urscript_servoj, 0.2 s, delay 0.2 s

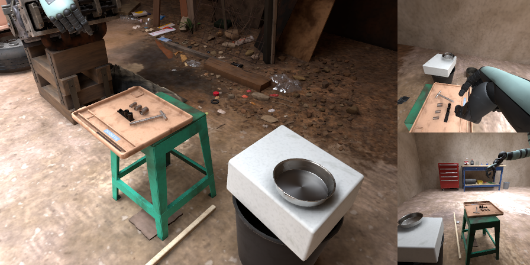R joints 11 -31 120 -26 -47 39, 287 77 687, 8 42 -90, 97 -25 -3, 11, tips 16 26 124, 22 61 124, 5 43 73, -11 40 66, -27 38 59. Torso joints 210. Base. Camera 1151 -331 996, -57 57 -59, 70 71 0
servoj([0.1888, -0.5449, 2.0975, -0.4583, -0.8161, 0.6801])
rq_move(226)
set_thumb([0.016, 0.026, 0.124])
set_index([0.022, 0.061, 0.124])
set_middle([0.005, 0.043, 0.073])
set_ring([-0.011, 0.040, 0.066])
set_little([-0.027, 0.038, 0.059])
set_torso([0.210])
set_base([0.000, 0.000, 0.0000])

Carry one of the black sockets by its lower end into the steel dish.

servoj([0.1745, -0.5438, 2.0991, -0.4438, -0.8228, 0.6813])
rq_move(213)
set_thumb([0.014, 0.025, 0.124])
set_index([0.022, 0.067, 0.126])
set_middle([0.005, 0.043, 0.074])
set_ring([-0.011, 0.041, 0.066])
set_little([-0.027, 0.038, 0.060])
set_base([0.000, 0.001, -0.0021])
